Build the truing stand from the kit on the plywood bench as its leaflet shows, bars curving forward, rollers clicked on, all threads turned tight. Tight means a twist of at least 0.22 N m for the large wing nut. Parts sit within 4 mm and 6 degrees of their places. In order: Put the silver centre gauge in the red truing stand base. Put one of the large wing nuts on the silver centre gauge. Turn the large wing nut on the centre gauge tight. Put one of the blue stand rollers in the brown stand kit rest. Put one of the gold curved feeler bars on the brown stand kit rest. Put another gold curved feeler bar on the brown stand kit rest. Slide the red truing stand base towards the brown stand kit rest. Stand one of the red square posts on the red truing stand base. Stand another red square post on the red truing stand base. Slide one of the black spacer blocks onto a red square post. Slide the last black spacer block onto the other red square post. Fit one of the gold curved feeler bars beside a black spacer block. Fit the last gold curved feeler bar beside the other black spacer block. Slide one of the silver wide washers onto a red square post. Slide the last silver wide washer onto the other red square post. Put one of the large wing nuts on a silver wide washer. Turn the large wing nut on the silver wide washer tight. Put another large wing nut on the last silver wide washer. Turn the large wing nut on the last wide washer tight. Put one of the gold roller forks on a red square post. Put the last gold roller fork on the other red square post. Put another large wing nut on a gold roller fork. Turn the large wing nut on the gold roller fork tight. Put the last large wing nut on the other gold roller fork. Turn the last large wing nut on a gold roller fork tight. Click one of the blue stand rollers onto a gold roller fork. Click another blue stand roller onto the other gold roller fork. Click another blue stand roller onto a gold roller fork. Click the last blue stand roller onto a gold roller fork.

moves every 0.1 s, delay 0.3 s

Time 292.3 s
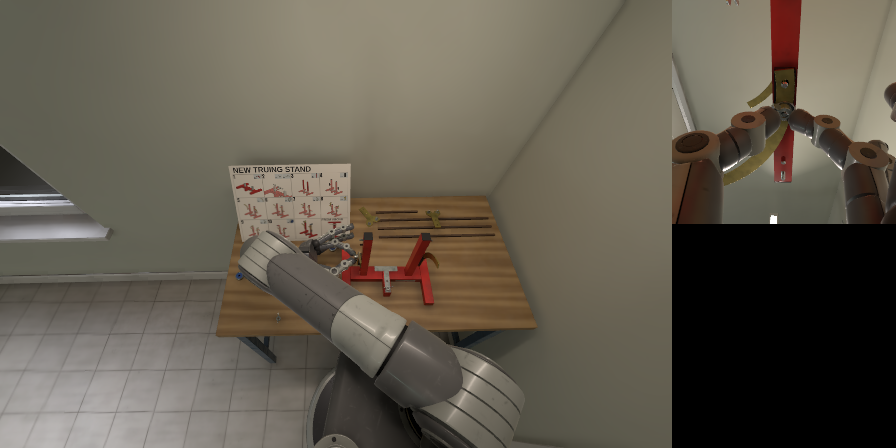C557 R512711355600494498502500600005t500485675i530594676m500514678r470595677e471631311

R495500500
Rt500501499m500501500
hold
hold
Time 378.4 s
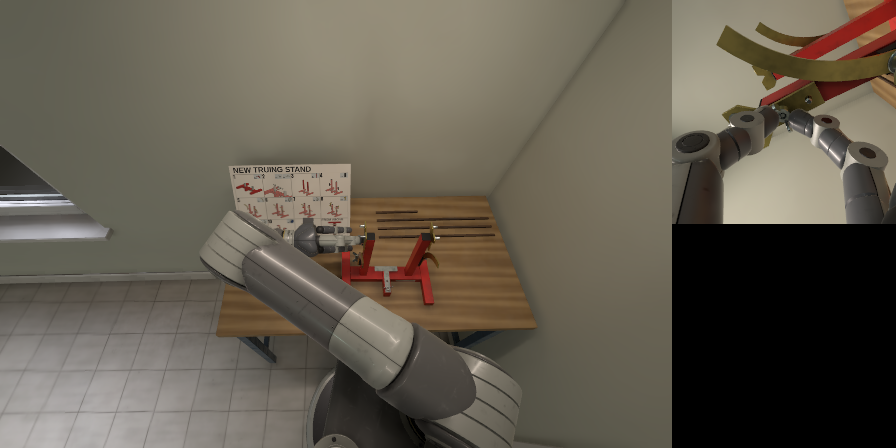C557 R517684355600500499500581559008t500483676i530623658m500514678r470626656e465603302

R501500500550500500500t500503499
R500501499550500500500t500503499
R501501500551500500500t500503499
R501500501551500500500m500498500
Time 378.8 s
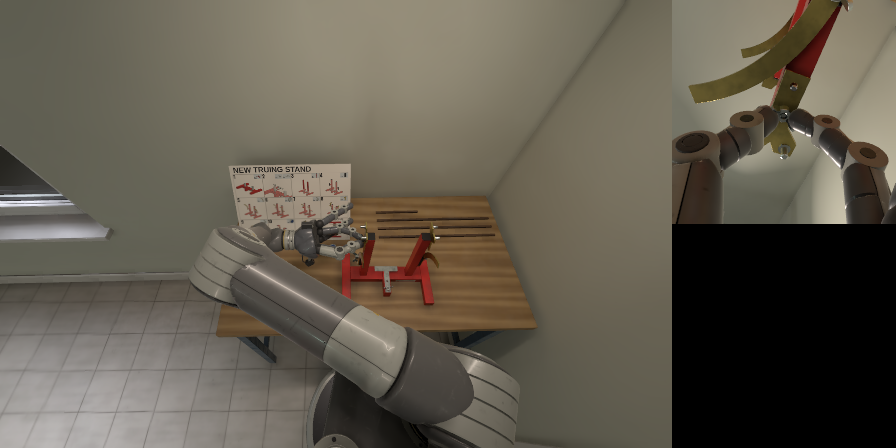C557 R517684355600500499501519598008t500483676i530623658m500515678r470626656e462606297

R501500500552500500500m500497499
R500500500552499500500t500501499m500496499
R500499500552499500500t500500499m500495498
R500500500552500500500
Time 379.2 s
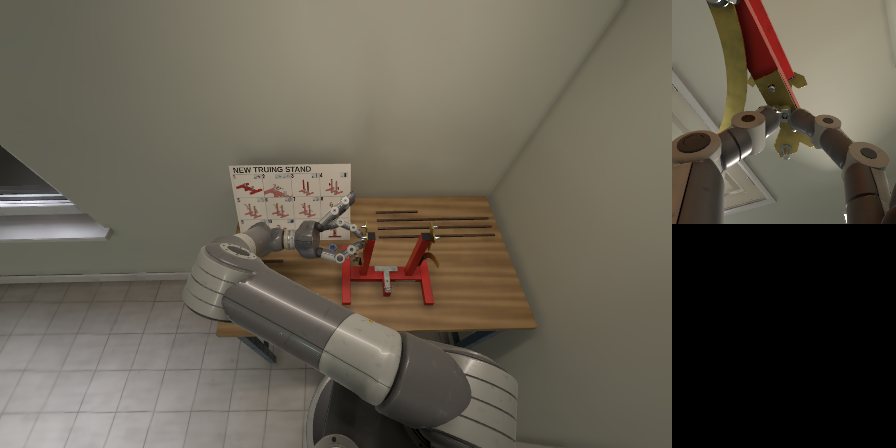C557 R517684355600500498501444583008t500484676i530623658m500516679r470626656e459609292

R500500499553500500500
R501500499553500499500
R501500500554500499500
R500500500549500500500
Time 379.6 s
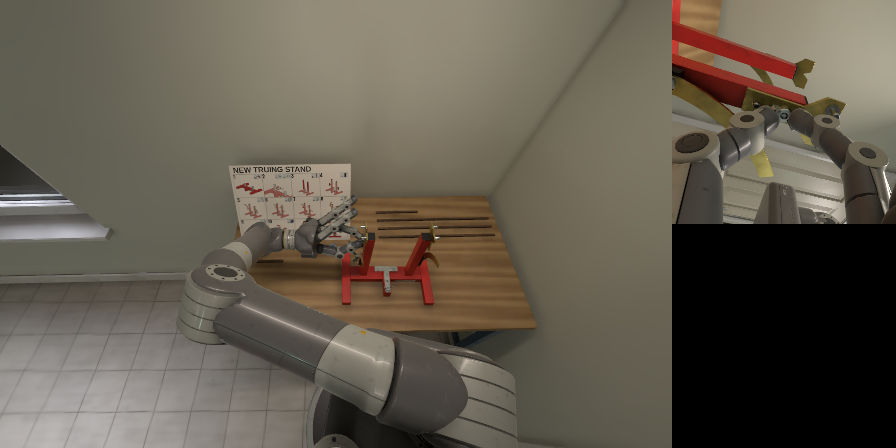C557 R517684355600500499500402518008t500483675i530623658m500514678r470626656e456615285

R500500500529500500500
Rt500500501m500500501
Rt500501502m500501501
hold
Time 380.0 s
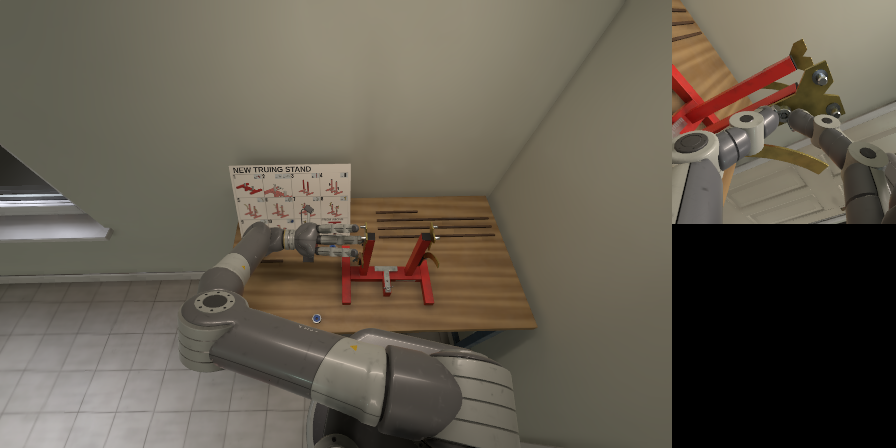C557 R517684355600500498499419442008t500483675i530623658m500514678r470626656e453624277

Rt500502501
R498500500484500500500t500502500m500499499
R494500500461500500500t500502498m500498498
R492500500450500501500t500501497
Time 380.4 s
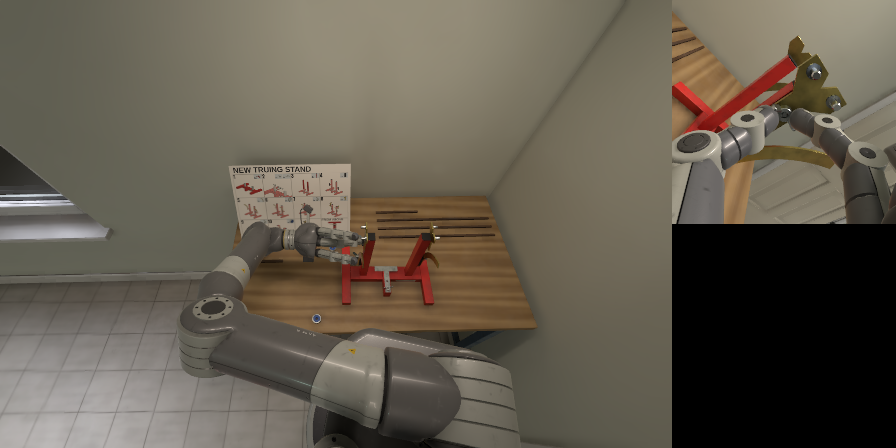C557 R517684355600500498499423436009t500483677i530623658m500516679r470626656e453625277

R492500500449500501500t500500498m500499500
R493500500449500500500t500498500m500501501
R495500501448500500500
R497500500449501500500
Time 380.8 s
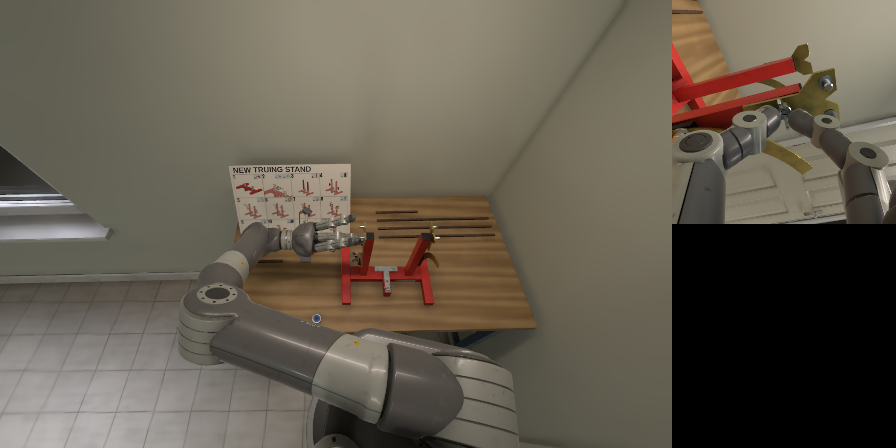C557 R515684355600500499500402479005t500485676i530623658m500514677r470626656e454619281

R499500500449501500500
R500500500449500501500
R500500500449500501500
R501500500450500500500
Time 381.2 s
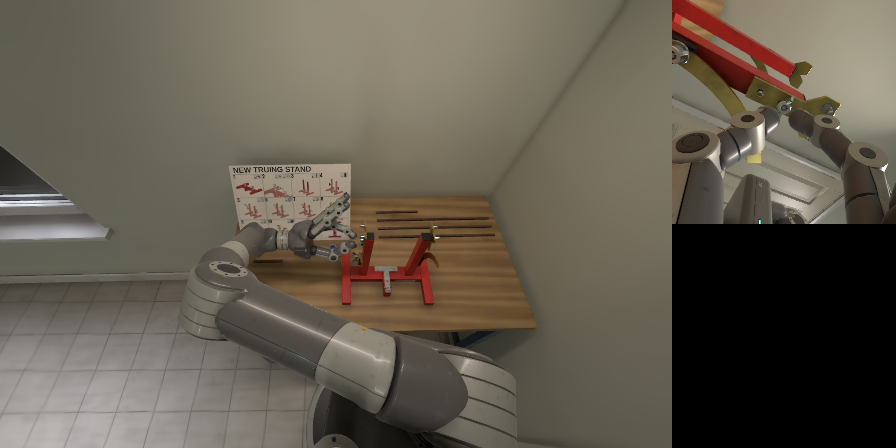C557 R512684355600499499500416554007t500484675i530623658m500514678r470626656e457613288

R501500500451501500500e510490517
R500500500451501500500
R500500500451500500500
R500500499451500500500
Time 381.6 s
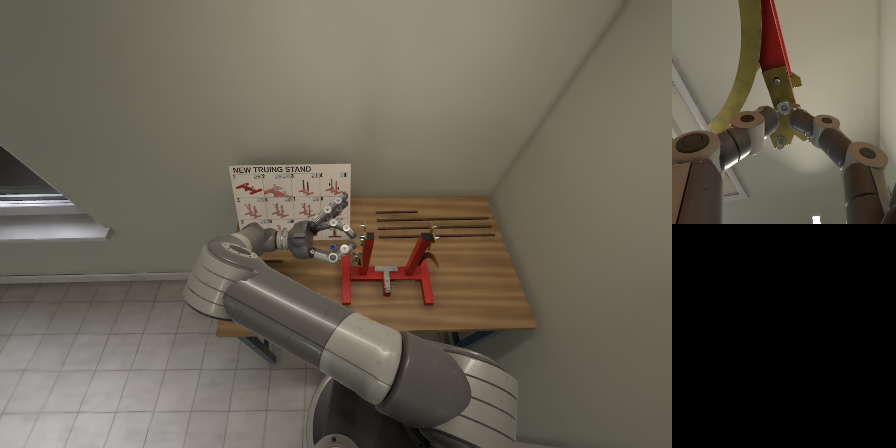C557 R512684355600500499501479598007t500484676i530623658m500514678r470626656e460608294

R502500499451500500500
R505500501451500500500
R510500500467501500500
R514500499
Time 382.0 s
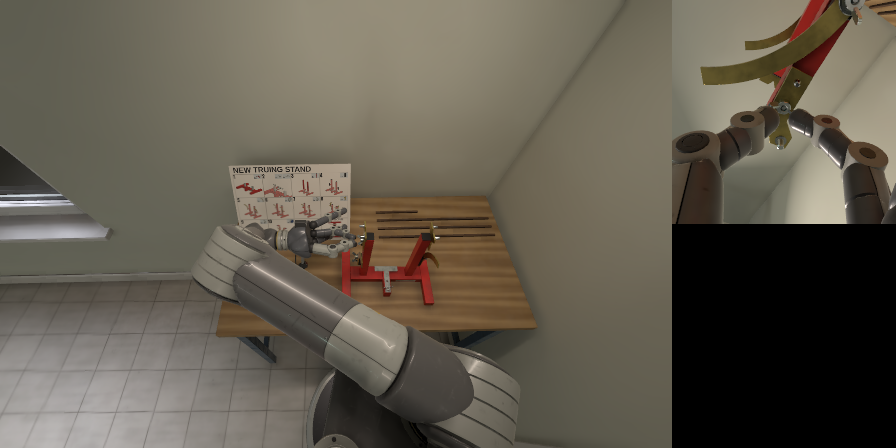C557 R512684355600500499501552585007t500484676i530623658m500514678r470626656e463605299

R511500499515500500500e496501494
R505500500537500500500e490506485
R500500500547500500500
R500500500549499500500t500502500
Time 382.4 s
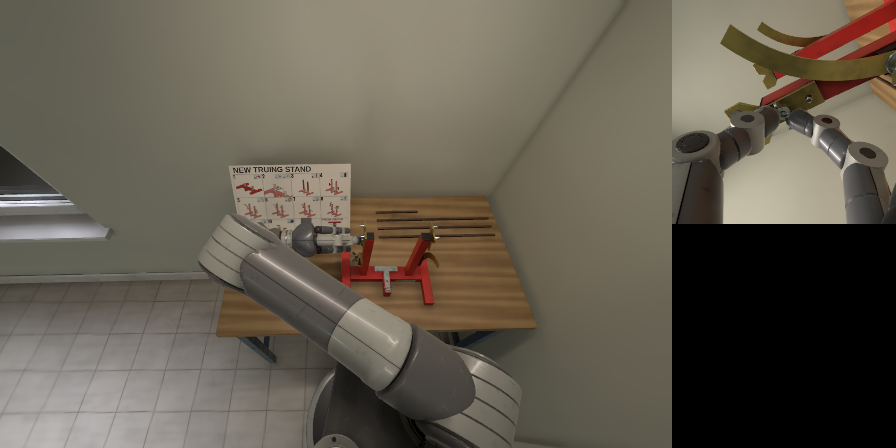C557 R516684355600500499501586551007t500484676i530623658m500514678r470626656e466603302

R501500501549499500500t500503500
R501500499550500500500t500504500
R500500500551500500500
R501500500551500500500
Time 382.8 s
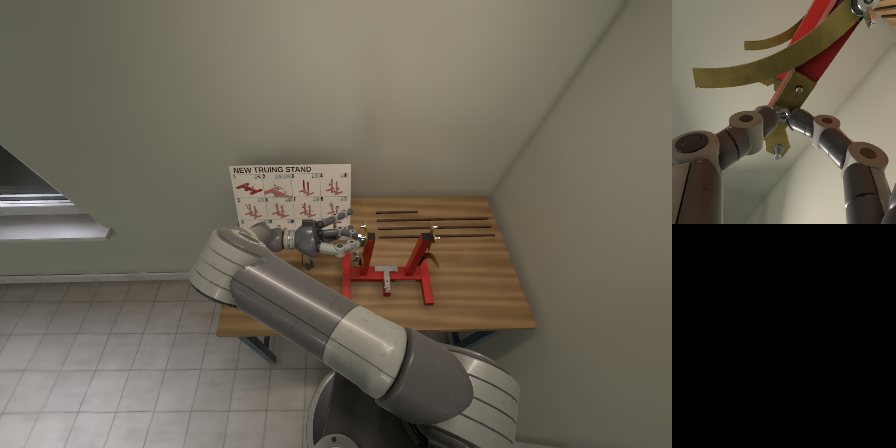C557 R517684355600500499501538593009t500482676i530623658m500515678r470626656e462606297

R501500500551500500500t500502499m500497499
R501500500551500500500t500501498m500496499
R501500500552499500500t500500498m500495498
R501500500553499499500t500499498m500494498
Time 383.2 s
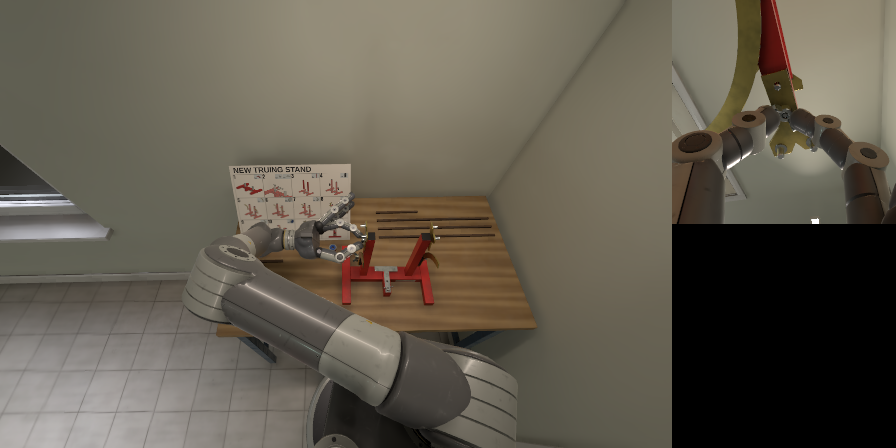C557 R517684355600500499501462592008t500484676i530623658m500516679r470626656e459610292

R500500499553500499500
R500500500553500500500
R500500500554500500500
R501500499553500500500
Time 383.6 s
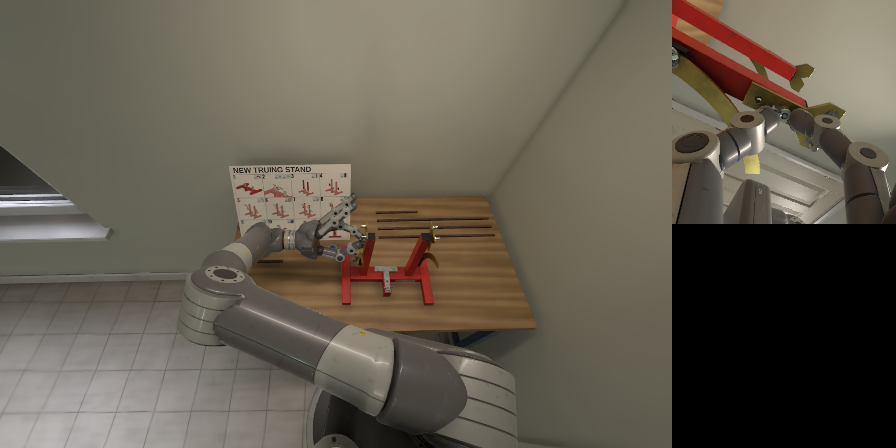C557 R517684355600500499500407537008t500483675i530623658m500515678r470626656e456616285

R501500500548499500500t500501501m500501500
R501501500529499500500t500502503
R500501500t500503504m500501501
Rt500504503
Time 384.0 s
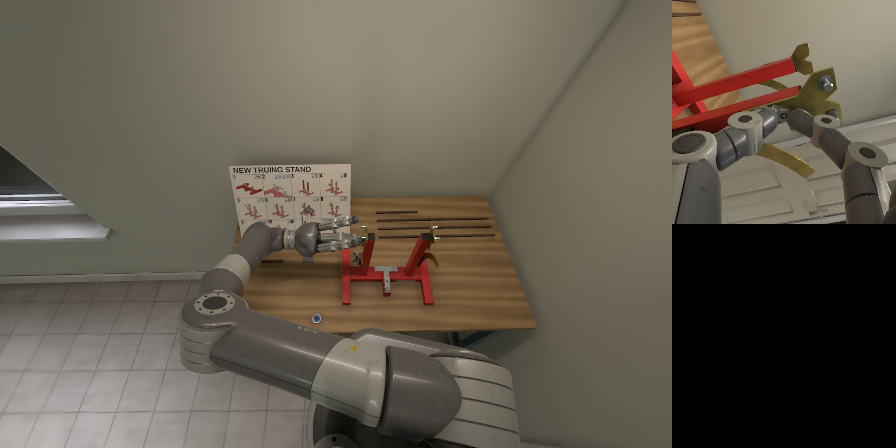C557 R517684355600500498499410457008t500482675i530623658m500514678r470626656e453625277

Rt500504501m500498500
R500499500496500500500t500503498m500495499
R497499500477500500500
R493499500456500500500
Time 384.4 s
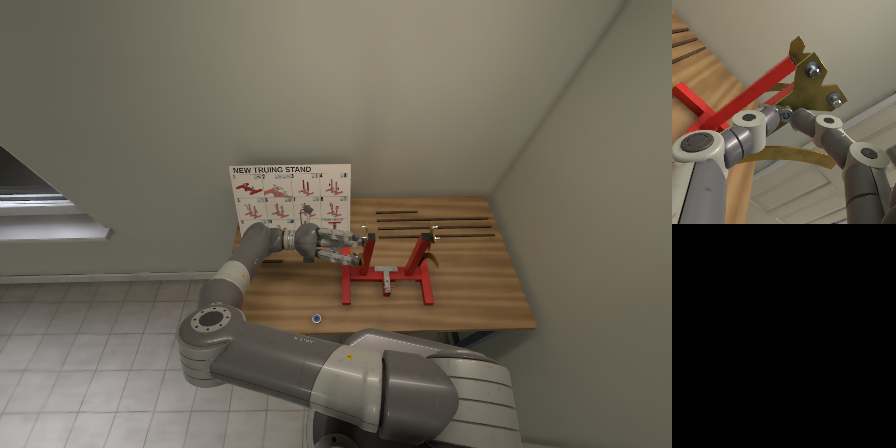C557 R517684355600500499500424435009t500484678i530623658m500517679r470626656e453628274

R492500500448500500500
R493500500448501500500t500497499m500501500
R494500500448501500500t500497499m500502500
R495500501448500500500
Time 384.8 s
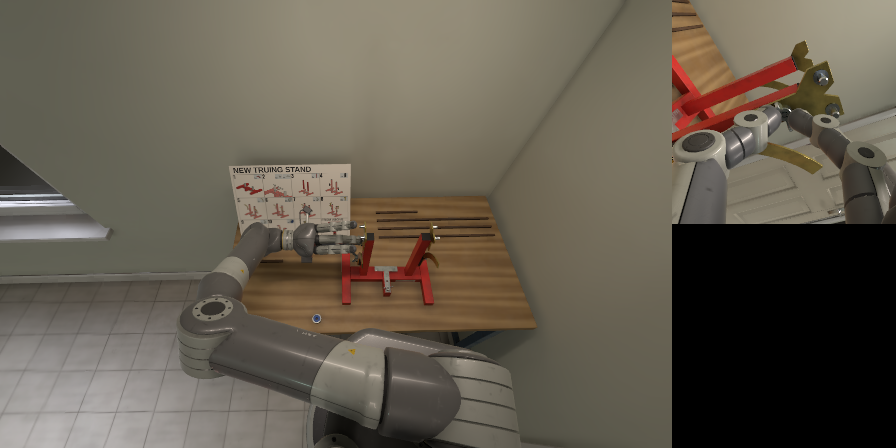C557 R515684355600500499500406466004t500486677i530623658m500513678r470626656e453624277

R497500500448500501500
R500500500449501501500
R501500500449500500500
R501500500449500500500
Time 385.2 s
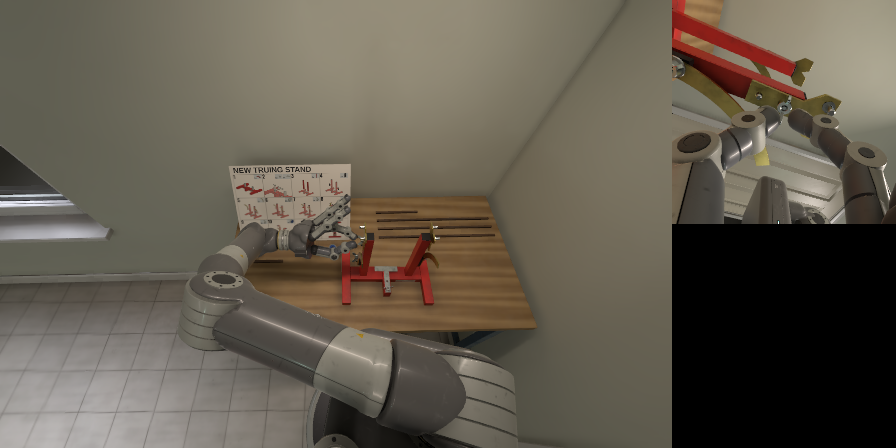C557 R512684355600499499500410544007t500484676i530623658m500514678r470626656e456616285

R500500500449501500500e509490517
R500500500450500500500
R501500500450500500500
R501500500451500500500
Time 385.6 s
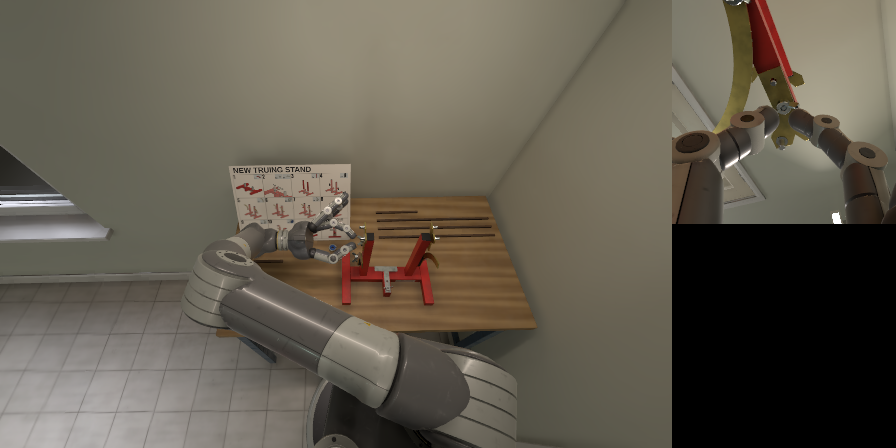C557 R512684355600500499501468595007t500483676i530623658m500514678r470626656e459610292

R500500500451501500500
R502500500450501500500
R506500500454500500500e510491514
R512500499472500500500e510491514
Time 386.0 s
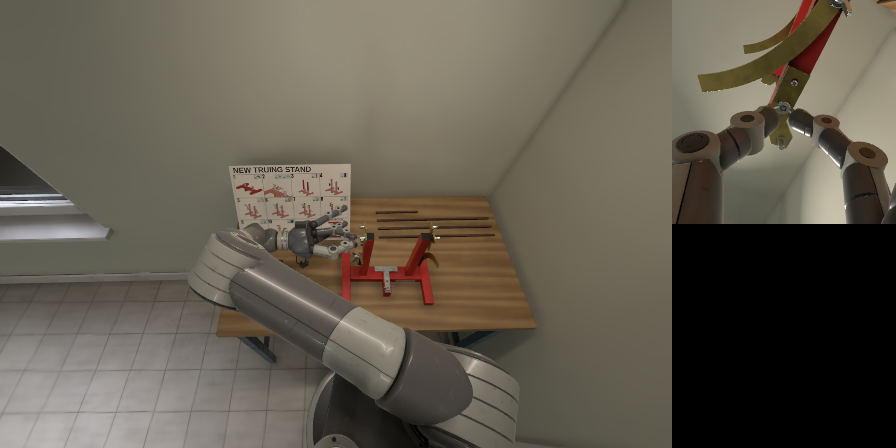C557 R512684355600500500501543590007t500483676i530623658m500514678r470626656e462606297

R514500500496500500500
R509499500523500500500
R503499500542500500500
R501500500549500500500t500501500
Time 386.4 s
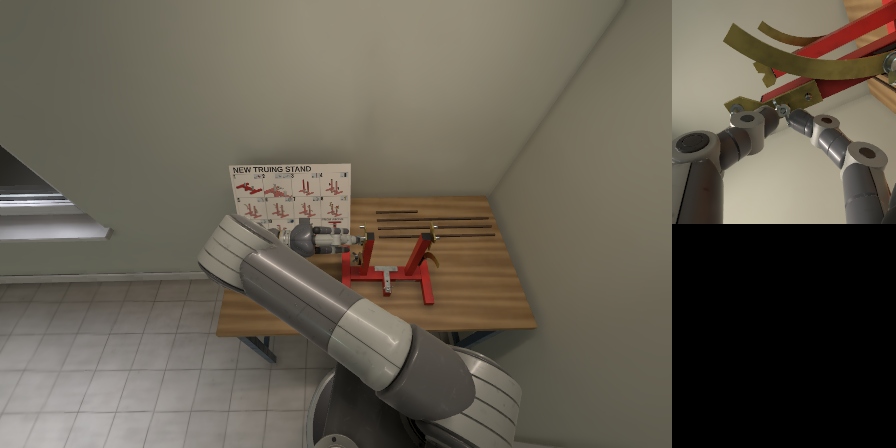C557 R515684355600500499501588548007t500483676i530623658m500514678r470626656e466603303

R500501500550500500500
R501500500550500500500t500502500
R501500499550500500500t500503500
R501500500550500500500t500504500
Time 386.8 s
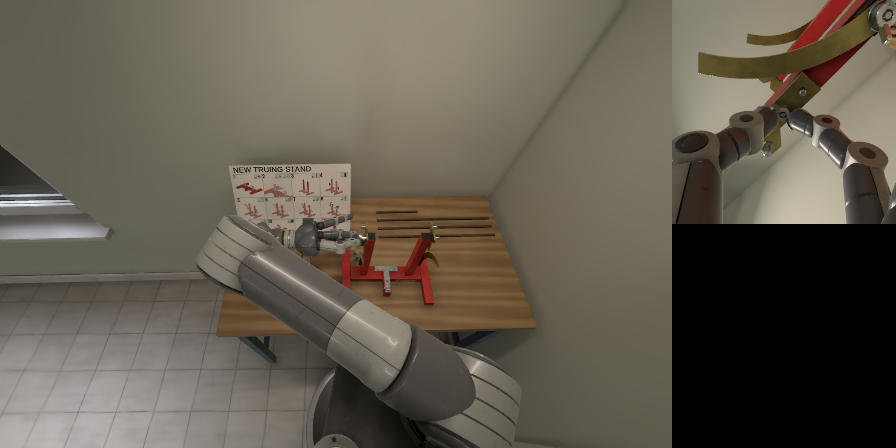C557 R517684355600499499501552585009t500482676i530623658m500515678r470626656e465603301

R501500500549500500500m500499499
R500500500549499500500m500497498
R500500500550499500500t500501499m500495498
R500500500551500500500t500500498m500494498
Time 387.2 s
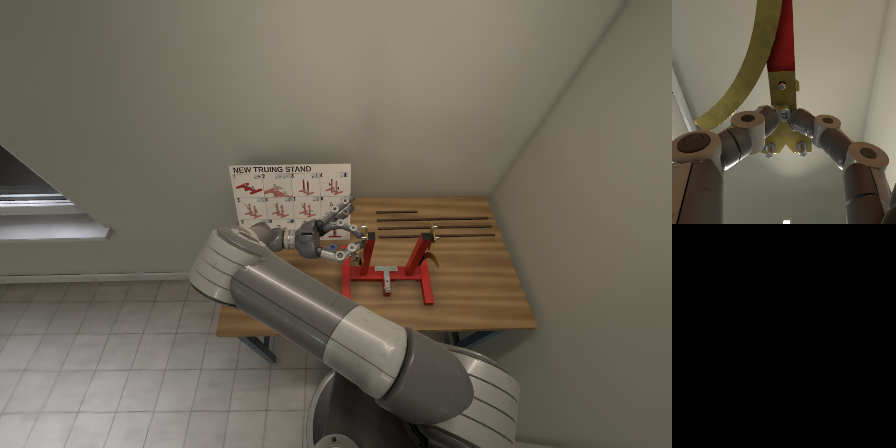C557 R517684355600500498501478598009t500484676i530623658m500516679r470626656e462606297

R501500500551500500500t500499498m500493498
R501500500552500499500e494510488
R500500499552500499500
R501500500552500500500t500502500m500499500
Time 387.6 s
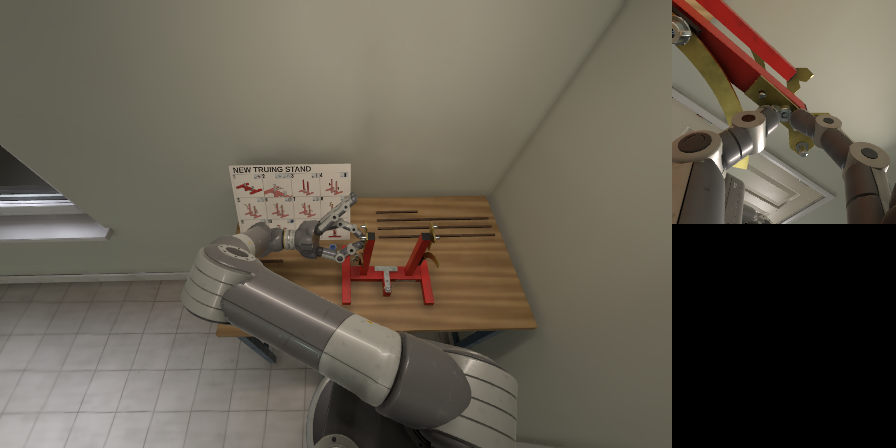C557 R517684355600500499501417555009t500483676i530623658m500516678r470626656e459609292

R501500500553499500500t500504501
R500500500542500500500t500506501m500497500
R500500501525500500500t500507501m500494499
R501499501512500500500t500509499m500491498
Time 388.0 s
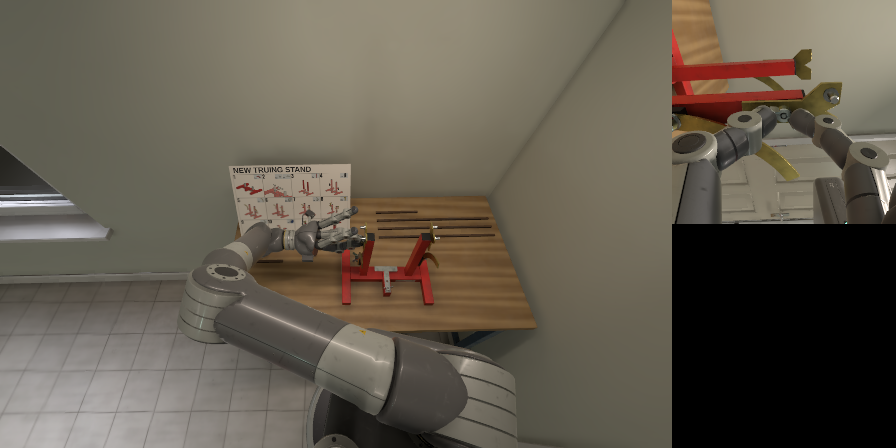C557 R517684355600500498500402479011t500481676i530623658m500516678r470626656e456615286

Rt500510496m500487495
hold
hold
R501499501499500500500
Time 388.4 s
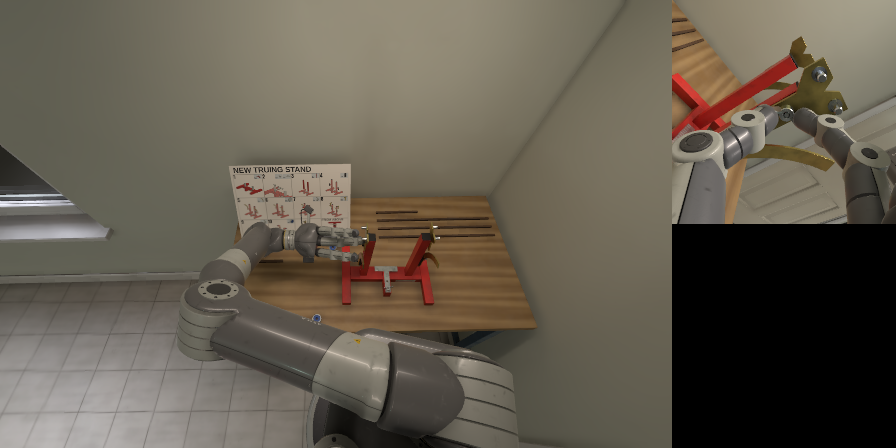C557 R517684354600500498499419441013t500483678i530623658m500519680r470626656e454619281

R500499501487500500500
R497499501474500500500
R490499500476500500500t500500499m500497499
R484499500484500500500t500499498m500498499
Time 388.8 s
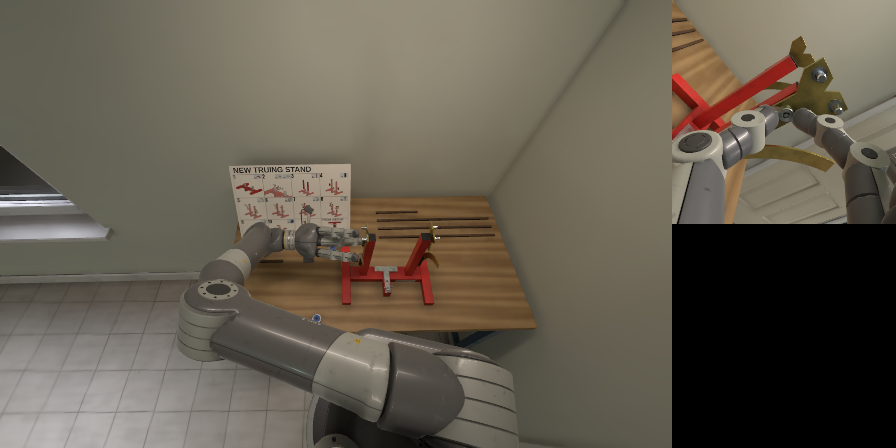C557 R517684354600500499499418442012t500483677i530623658m500518680r470626656e454619281

R482500499492500500500t500500497m500501500
R484501499
R490501500t500499500
R495500500t500500501
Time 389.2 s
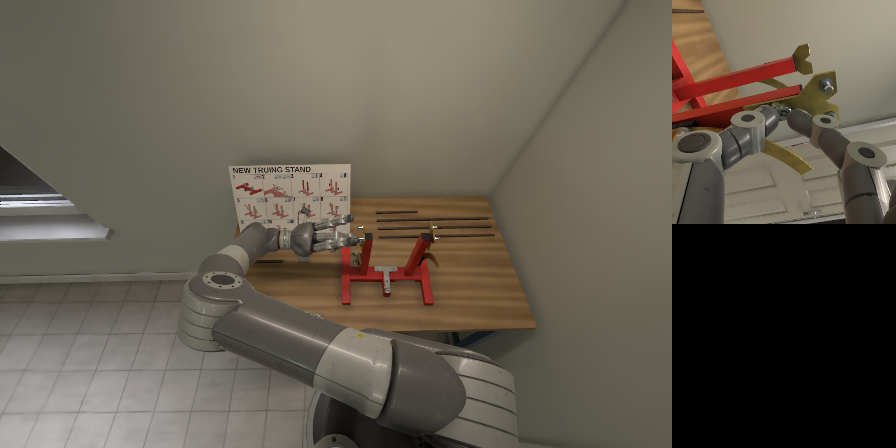C557 R513684355600500499500404472006t500483676i530623658m500513678r470626656e455616284

hold
hold
hold
R485504503500498506500t500481497i500501499m500524494r500499501
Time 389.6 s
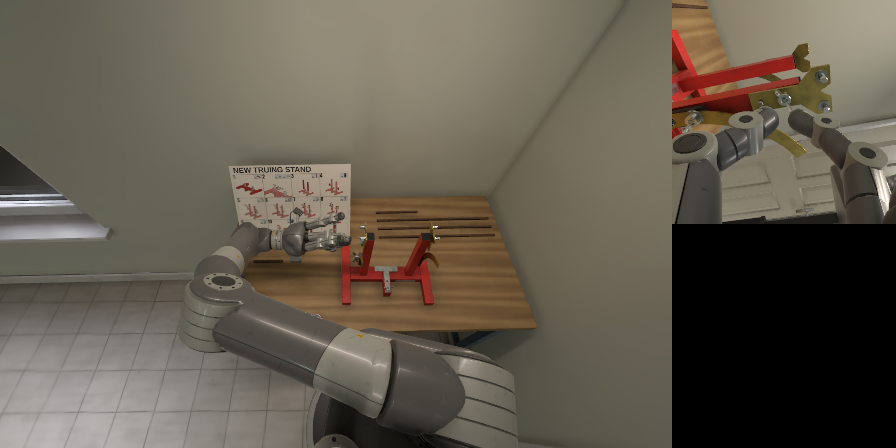C557 R508684355600500499500403474008t500483675i530623658m500514678r470626656e455618284

R468510506500497512500t500480490m500521482
R455519510500496518500t500483483
R450527514500495522500t500492485i500502498m500502489
R447530516500496525500t500500491m500500497
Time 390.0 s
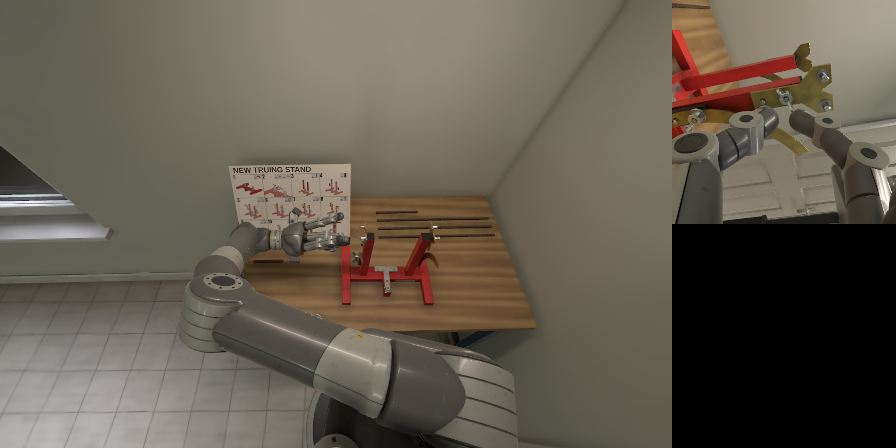C557 R505685355600503500503403474014t500480675i530623658m500518677r470625656e455617284

R448531516500496527500m500496500
R447531516499496529500t500502499
R447530515499497530500t500494506i500502498m500495499
R447528514499497531500t500501501i500504497m500499500
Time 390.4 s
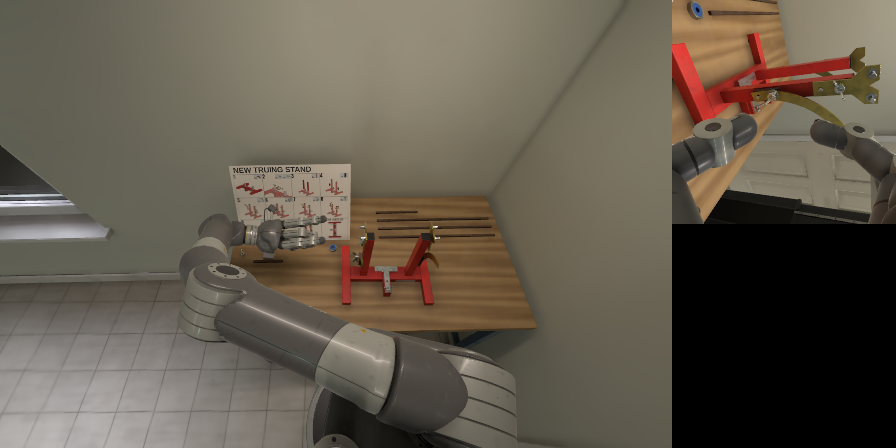C557 R484696361594533506534409475041t500467659i530622659m500532660r470625657e457614288

R446528514498497532500
R444527513497498532500i500502498
R444527513497499531500t500502499i500501499
R444526513497499529500
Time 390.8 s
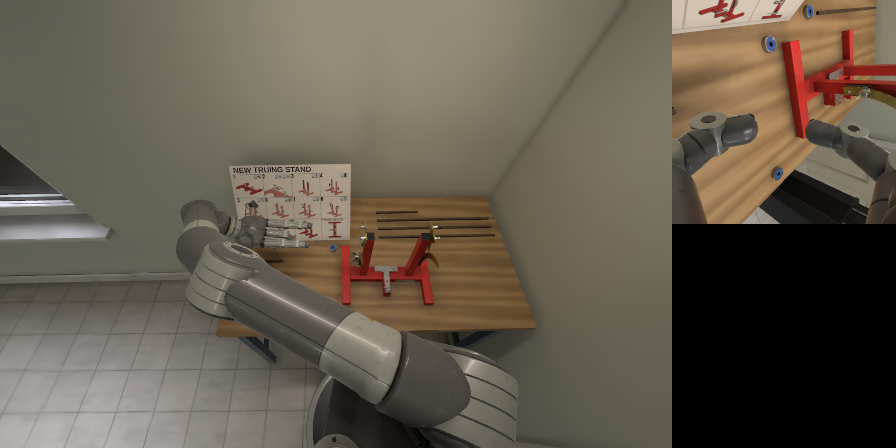C557 R460710368572569509569431478038t500466660i530622659m500528660r470625657e461609295

R445525512496499528500
R451524510496499525500
R461522509497500522500
R474519506497500517500
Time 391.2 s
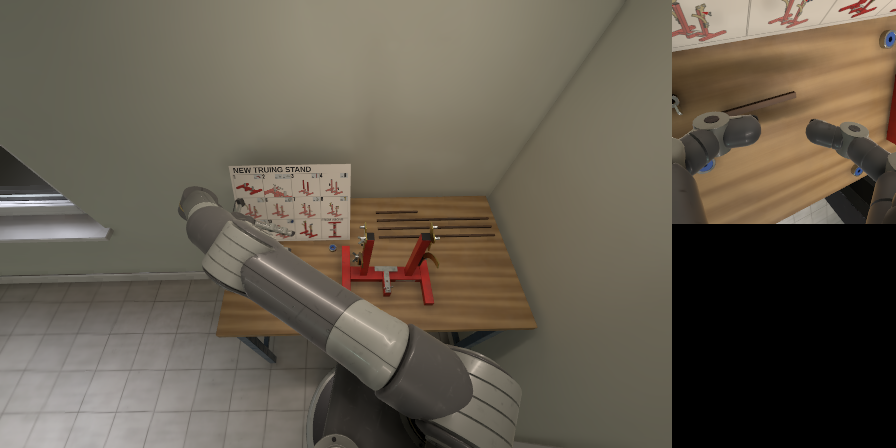C557 R435723373536593507592465482036t500469658i530625657m500528660r470625657e466609304

R486515504497500513500
R495509502
R500504500500500503500
hold
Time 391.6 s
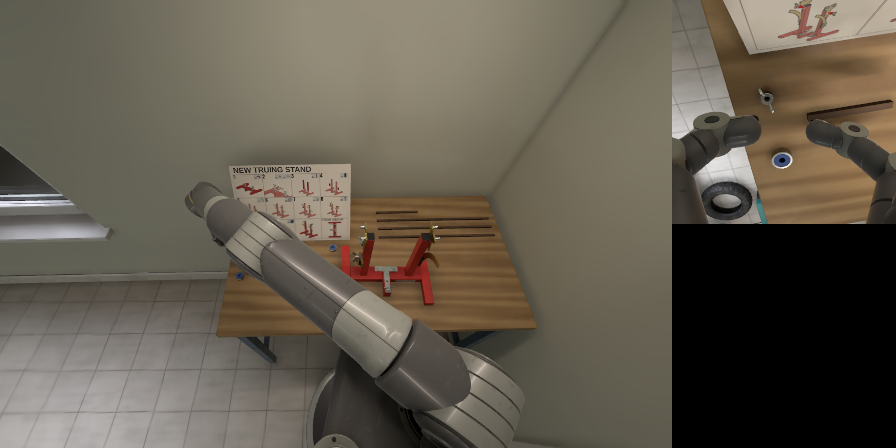C557 R417732377507600501598493484036t500469658i530625657m500528660r470625657e471616312

hold
R500512500t500504500m500496500
R499524501499500501500t500505500m500495500
R499526500m500495500
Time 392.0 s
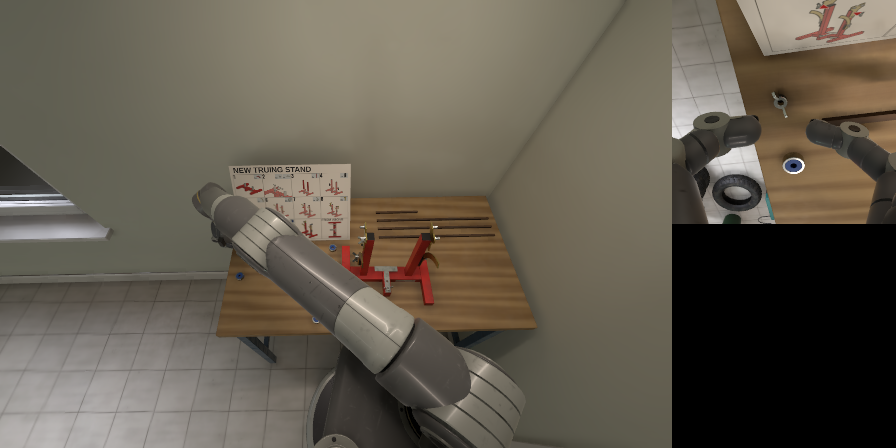C557 R415734377500600500599500484036t500469658i530625657m500528660r470625657e473615314

R499518501t500503500m500495500
R500511500t500503500m500495500
R500507500t500503500m500495500
R500503500t500504500m500495500
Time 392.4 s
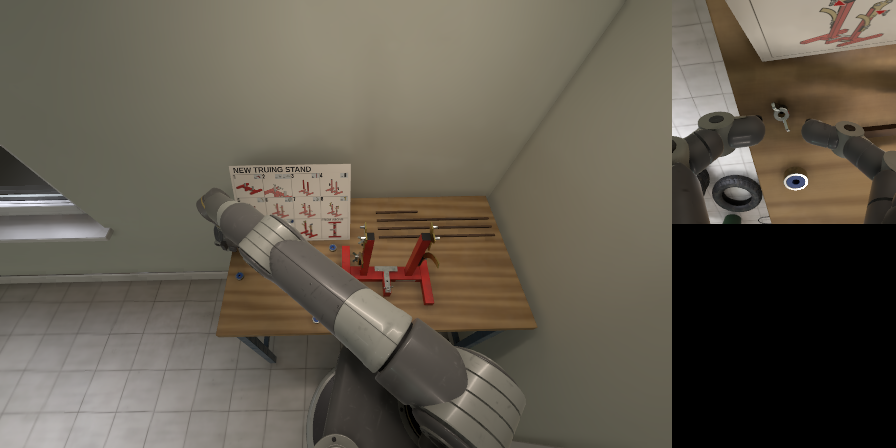C557 R415742377500600499599500484028t500473658i530625657m500524660r470625657e473624315

Rt500504500m500495500
Rt500504500m500495500
Rt500504499m500495500
Rt500504499m500495500
